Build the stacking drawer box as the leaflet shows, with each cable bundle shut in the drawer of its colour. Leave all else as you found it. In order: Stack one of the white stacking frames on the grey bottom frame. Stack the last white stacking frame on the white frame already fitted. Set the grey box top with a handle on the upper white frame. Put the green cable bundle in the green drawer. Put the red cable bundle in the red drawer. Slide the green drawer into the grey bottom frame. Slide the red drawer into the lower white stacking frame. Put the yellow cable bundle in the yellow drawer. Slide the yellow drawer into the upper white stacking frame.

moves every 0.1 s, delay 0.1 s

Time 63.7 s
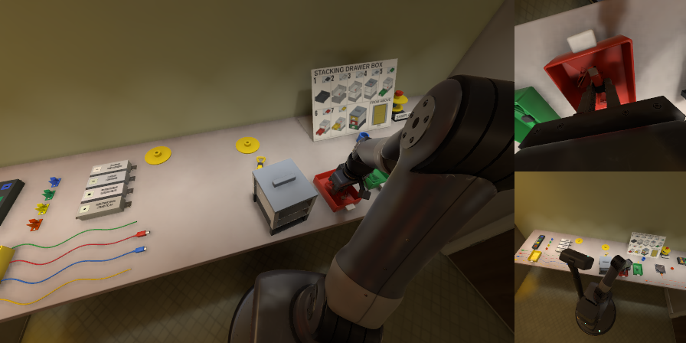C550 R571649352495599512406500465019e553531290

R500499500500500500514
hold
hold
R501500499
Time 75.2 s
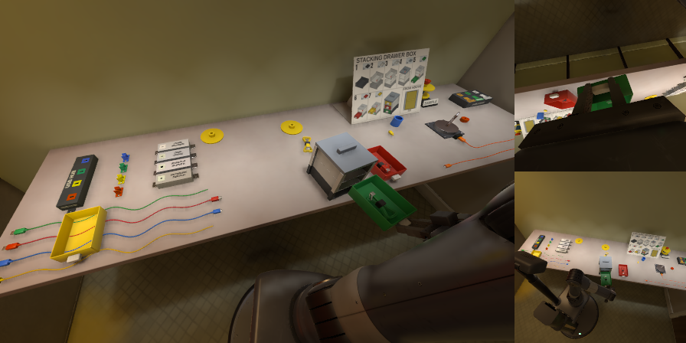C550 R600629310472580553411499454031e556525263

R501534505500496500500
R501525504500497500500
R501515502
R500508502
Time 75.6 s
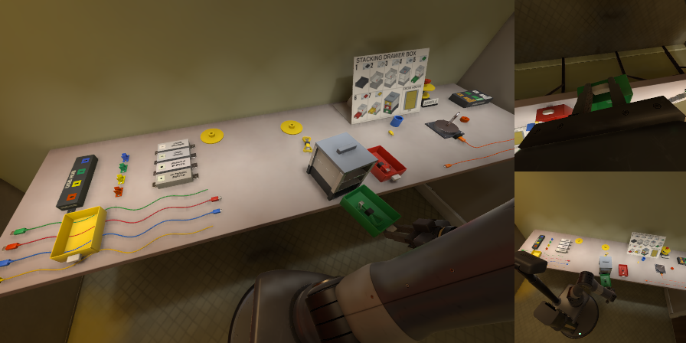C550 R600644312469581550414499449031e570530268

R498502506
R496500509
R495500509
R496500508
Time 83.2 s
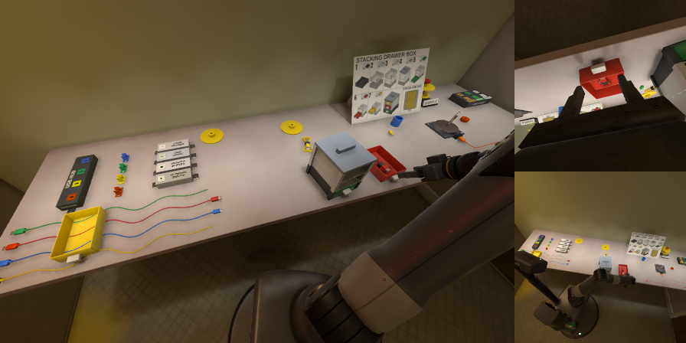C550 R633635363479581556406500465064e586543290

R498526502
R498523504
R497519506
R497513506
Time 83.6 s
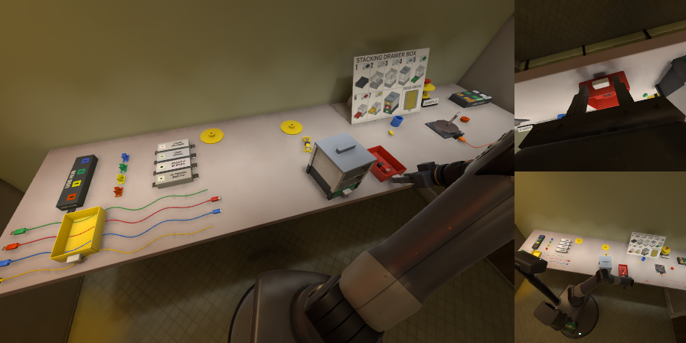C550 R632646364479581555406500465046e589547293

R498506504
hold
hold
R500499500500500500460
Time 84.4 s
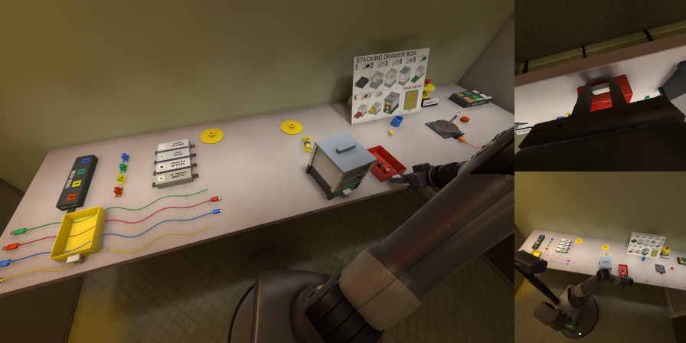C550 R632648366479581555406500465031e591549295

hold
R500488499
R500475496
R501466485
R501465472501500500500
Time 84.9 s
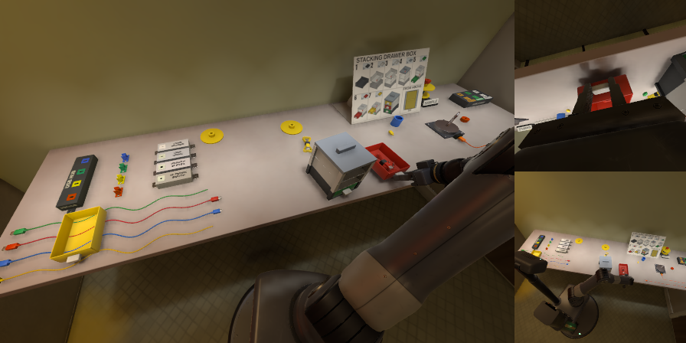C550 R632641364479581555406500465031e589546293

R501470460
R501478454
R499485451500499501500
R497488449500498501500
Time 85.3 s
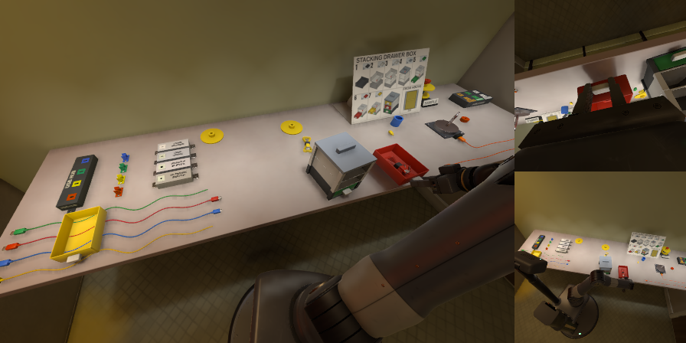C550 R632630347479580556406500465031e583538282

R494490449500498500500
R490490449
R485490450500499500500
R479489454500498500500
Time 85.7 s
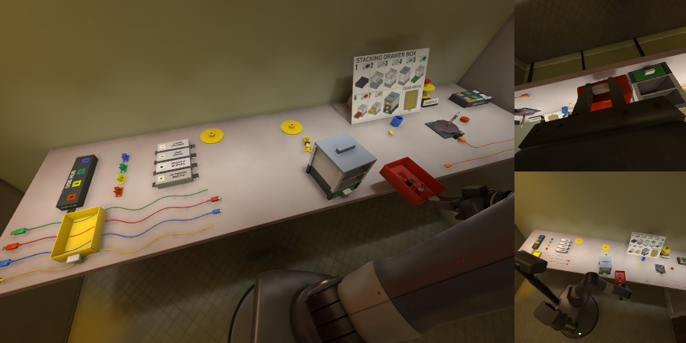C550 R629626325478580556407500463031e577533272

R471488460
R464487467500498500500
R457487478500498501500
R453488489500498501500
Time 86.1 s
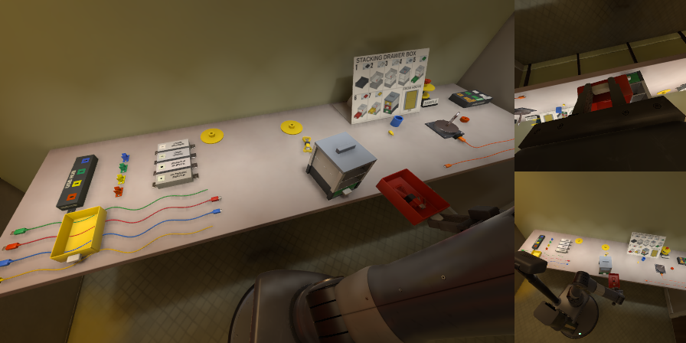C550 R616621309477580555408501461031e563527264

R457490499
R466492504500498500500
R479495504
R488497503
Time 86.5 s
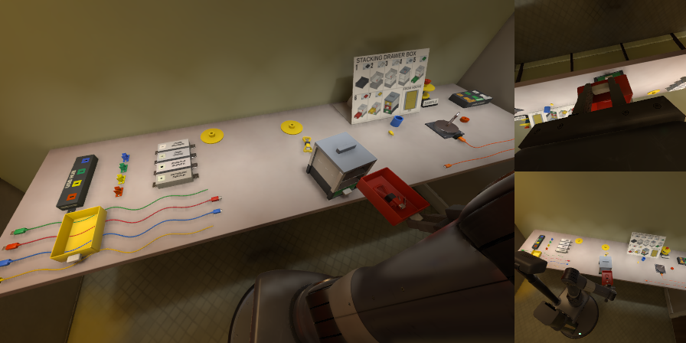C550 R600617309476580554409500459031e547524260

hold
hold
R500500500
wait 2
R500499500
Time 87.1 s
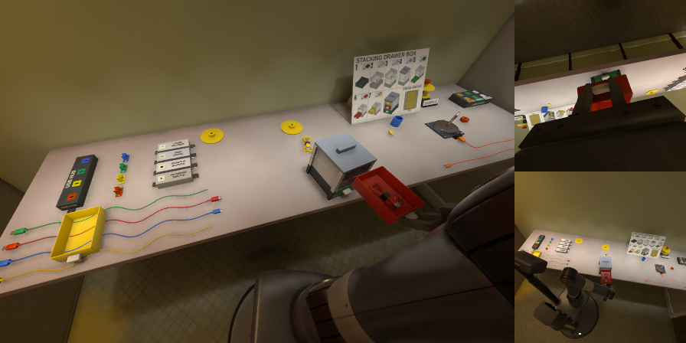C550 R598617309476580554409500459031e544524260

R500499501
hold
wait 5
R501508503500498501500
R502517506500496501500
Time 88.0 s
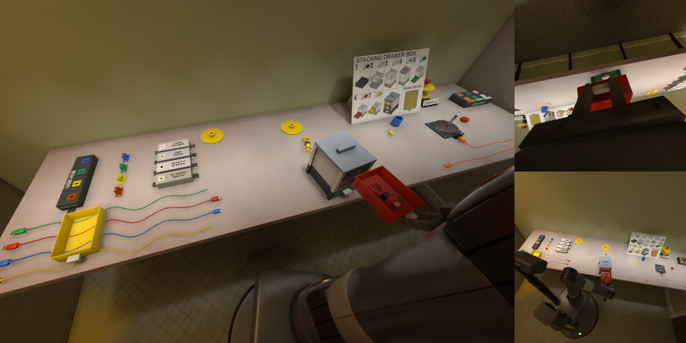C550 R598617309475580554409500459031e544524260

R504527508500494500500
R504531509500494500500
R503528508500494500500
R503520506500496500500
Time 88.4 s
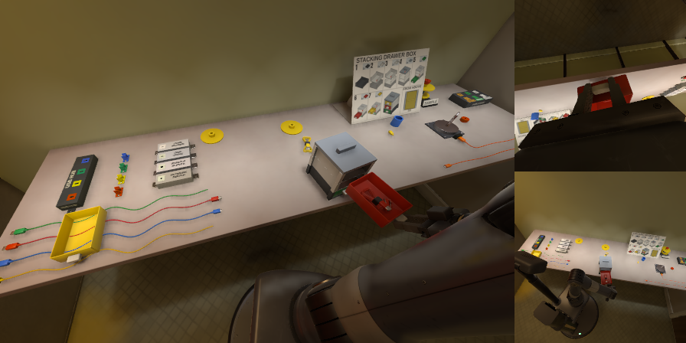C550 R599629313470580551413499451031e555525263

R502513504500497500500
R501507503
R498502505
R495500509
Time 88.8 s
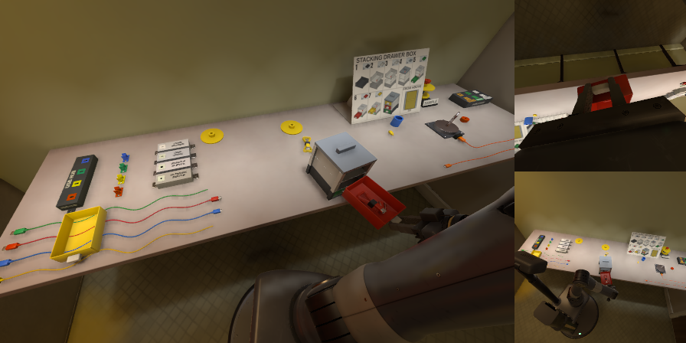C550 R600634315468581550415499448031e562527266

R495499510
R496499508
R498501506
R499502504
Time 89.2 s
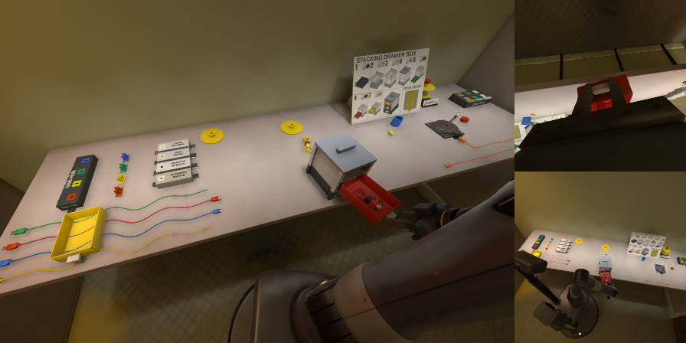C550 R598634319469581550415499448031e561527267

R500502504
R501500504
R501499504
R500499504
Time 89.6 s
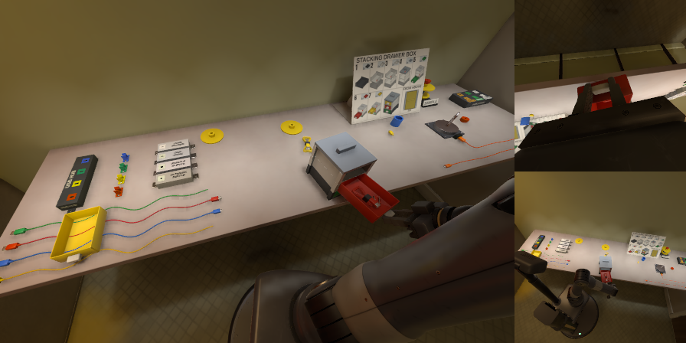C550 R598634320468581550415499447031e562527268

R496499505501503500500
R493499506501505500500
R488499508500506501500
R486499509500507501500
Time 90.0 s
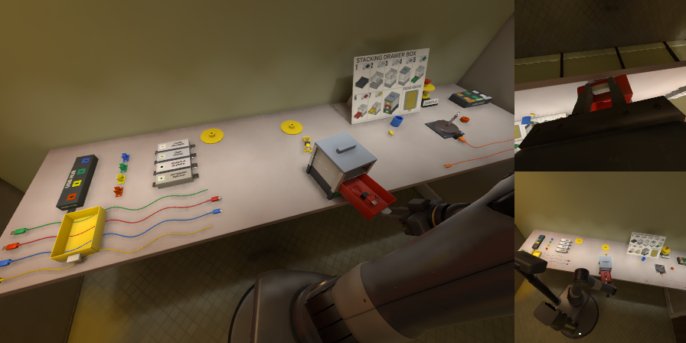C550 R596634322470580551413499450031e561527268

R490499506
hold
hold
R500500500
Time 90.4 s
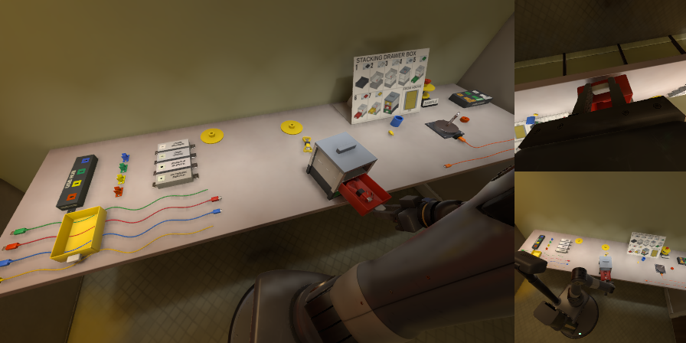C550 R593634324472580553411499455031e557526267

hold
hold
R493499508500501499500
R487499518500502499500
R482499527501502500500
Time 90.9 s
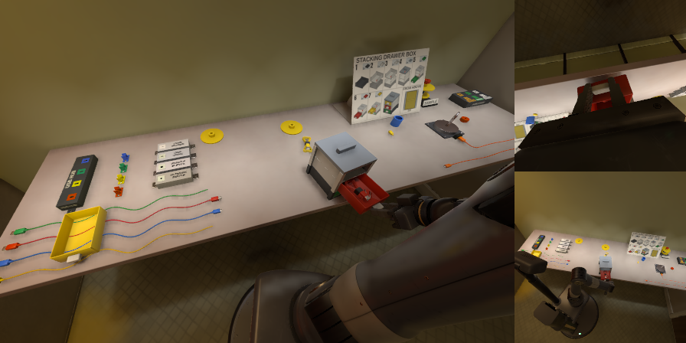C550 R591634327474581553410500456031e556526268

R481499534501501501500
R480500538
R482499538
R485499531
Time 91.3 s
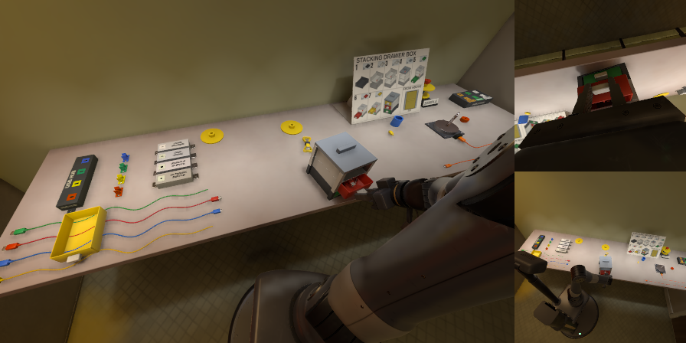C550 R583634342475581553409500458031e554526271

R489499522
R493499513
R496500508
R497501506
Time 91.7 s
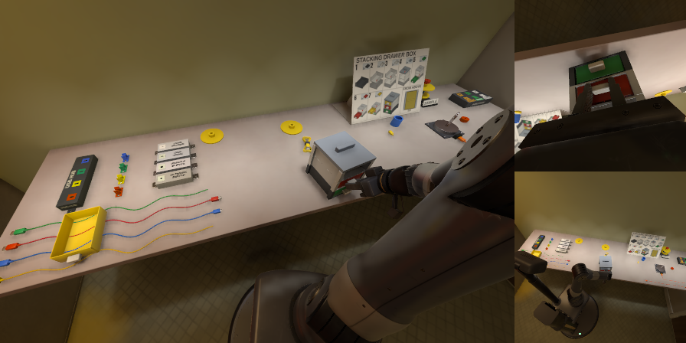C550 R579634350475581554409500458031e555527275

R498501504500499500514
R498501502
hold
hold
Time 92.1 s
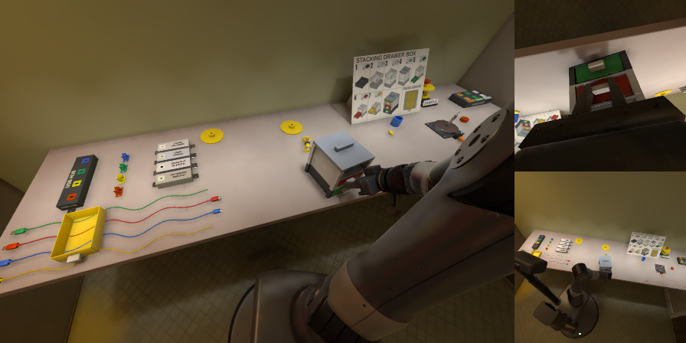C550 R579634351475580554409500458031e555527276

hold
hold
R501500500500500500500
hold
hold
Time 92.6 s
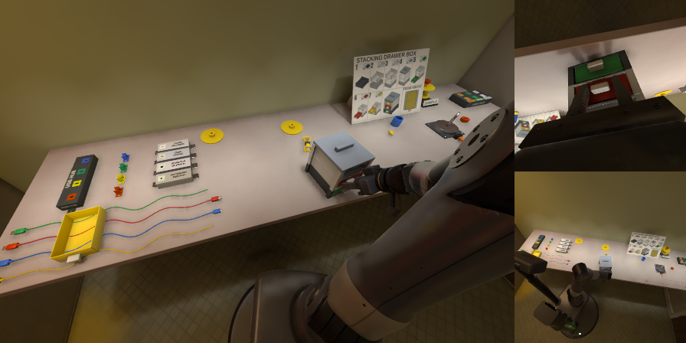C550 R579635351475581553409500458045e555527276

R500499500
hold
R501499498
R505495489
R509487480500500500515
R508469482
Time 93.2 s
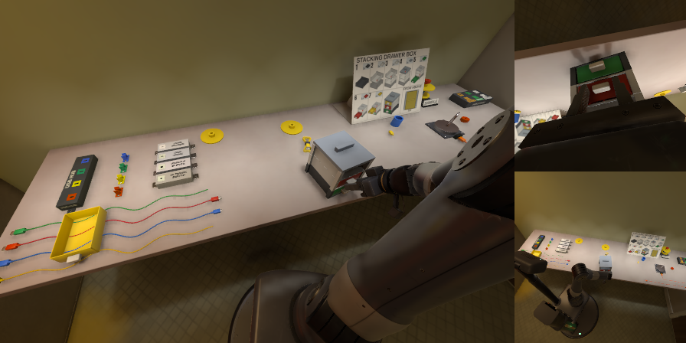C550 R580633348474581553410500457046e555526274

R504453490
R500445496
R498444499499501500500
R496445502498502500500
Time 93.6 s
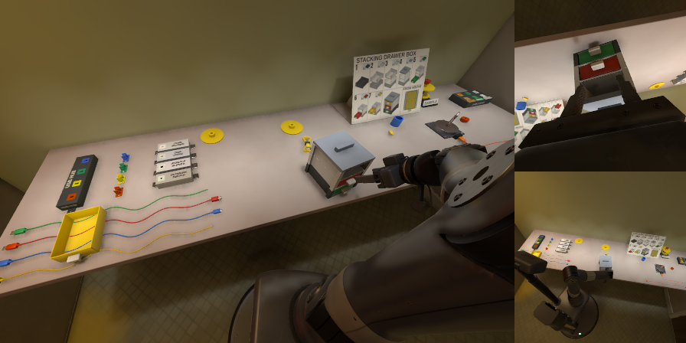C550 R582613344475581553409500458060e545524263

R492447504497503499500
R483459510495506498500
R475474519492510497500
R472490531489513496500
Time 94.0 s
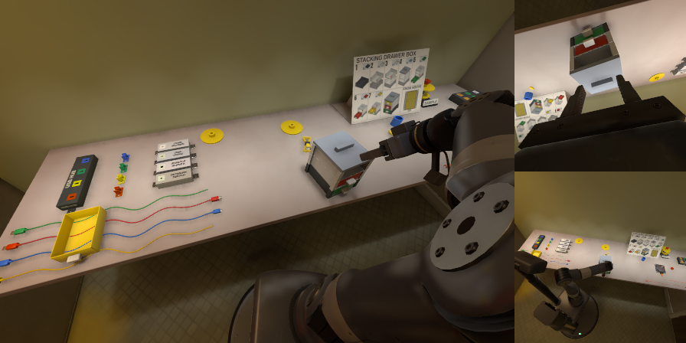C550 R576593347481585550406499465060e537524255

R474502540489513497500
R476508547489513498500
R481510549491512498500
R485511551492510499500
